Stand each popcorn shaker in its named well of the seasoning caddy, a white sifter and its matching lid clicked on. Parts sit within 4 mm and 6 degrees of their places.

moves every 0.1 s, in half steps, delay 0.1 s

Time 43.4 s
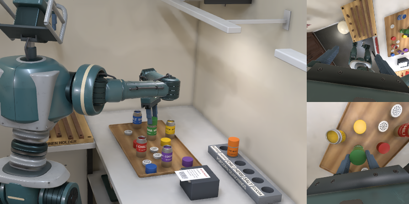C520 R512707753512599493455500410045e523643685 L388604752501600501597499475110e327569712

R500530498
R500536498
R500536500
hold
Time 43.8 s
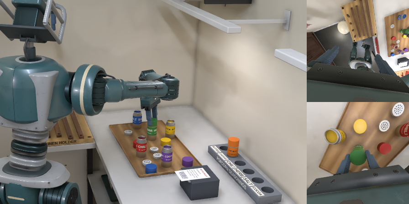C520 R512708753513599494455501411045e522644685 L387604751501600501597499475110e327569712

hold
R502518498
R502500498
R504482498
R508462492500498500500
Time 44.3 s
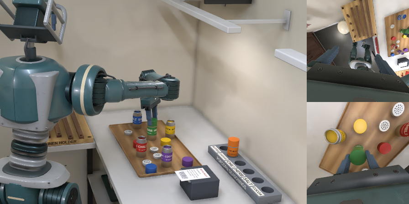C520 R512708753512599494455500410045e523644685 L388604752501600501597499476110e327570712

R525444477
R547440458500498498500
R566454442500498500500
R578470433500498500500
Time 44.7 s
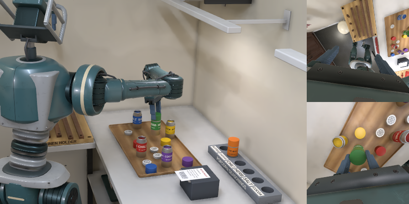C520 R519697746513599494457501410045e528639675 L388604752501600501597499475110e327570712

R582482427500498500500
R584486427498498500500
R584488427498498500500
R584488427500498500500
